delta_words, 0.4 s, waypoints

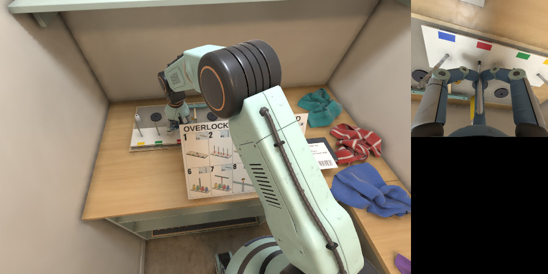R -114 624 508, -4 100 6, -98 -5 18, 2, tips 0 -10 132, 9 5 132, -7 4 132. Base. Camera 707, 0 81 59, 100 0 0

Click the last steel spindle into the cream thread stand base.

R down 4 away 1 tipaway 0 close 2t500506496i492493493m506497496 B500500500
